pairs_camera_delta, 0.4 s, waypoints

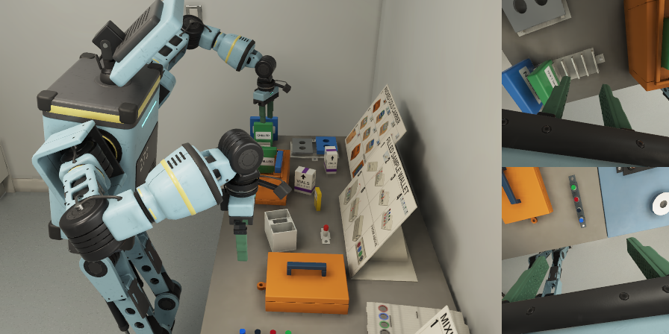R -13 148 1069, 3 86 51, -6 51 -85, 110. L 62 -195 1976, 3 86 51, -56 43 -70, 42. Base. Camera 1036, -2 -86 -51

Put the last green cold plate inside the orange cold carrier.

R: position x=+0 y=+0 z=+0 | L: position x=-18 y=-33 z=+95 rotation rx=-0.5 ry=-24.5 rz=-15.1
